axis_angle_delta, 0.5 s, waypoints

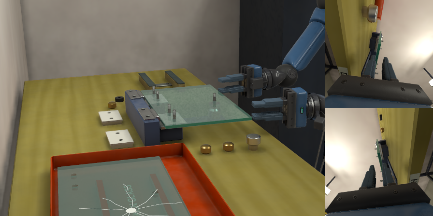R 461 -105 62, 99 15 -2, -2 2 -100, 22. L 463 159 61, 99 -14 -2, 2 0 100, 22. Base. Camera 964 1305 454, -21 -93 -30, -97 22 -3

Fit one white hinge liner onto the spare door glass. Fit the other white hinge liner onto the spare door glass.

right position: 0.2 0.2 4.0; rotation: 0.21 0.90 0.37 17.5; gripper: 6.2
left position: 0.0 0.0 3.9; rotation: 0.05 1.00 0.00 15.9; gripper: 6.2
base: 0.0 0.1 0.0
